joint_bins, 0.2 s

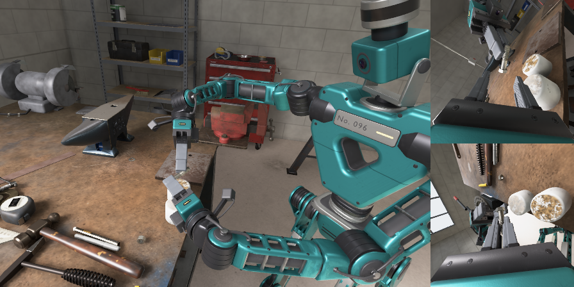R joints 58 78 -57 109 -66 52 50, 469 -255 135, 39 66 -64, -32 -56 -76, 10. L joints 44 -13 -29 55 -85 61 -147, 513 -210 109, -3 -100 -1, -37 2 -93, 52. Torso joints 196. Camera 737 263 518, -52 -72 -46, -83 56 6

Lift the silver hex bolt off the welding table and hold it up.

128 128 128 128 127 128 129 0 134 119 128 112 131 124 118 81 128
